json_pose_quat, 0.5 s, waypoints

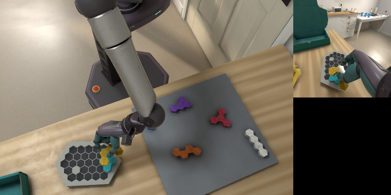R 476 -371 108, 27 -49 -83, -88 -48 0, 12, tips 15 27 125, 15 64 125, 6 45 62, -10 42 56, -22 42 51. Base. Camera 740 -391 1049, -33 24 -91, 59 81 0
{"arm": {"position": [0.476, -0.371, 0.108], "rotation": [0.148, 0.824, -0.486, 0.250], "gripper": 0.012, "thumb": [0.015, 0.027, 0.125], "index": [0.015, 0.064, 0.125], "middle": [0.006, 0.045, 0.062], "ring": [-0.010, 0.042, 0.056], "little": [-0.022, 0.042, 0.051]}, "base": [0.000, 0.000, 0.000]}

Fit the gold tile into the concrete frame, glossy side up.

{"arm": {"position": [0.414, -0.414, 0.082], "rotation": [0.195, 0.707, -0.645, 0.214], "gripper": 0.000, "thumb": [0.016, 0.046, 0.119], "index": [0.017, 0.046, 0.120], "little": [-0.021, 0.040, 0.052]}, "base": [0.000, -0.001, 0.000]}
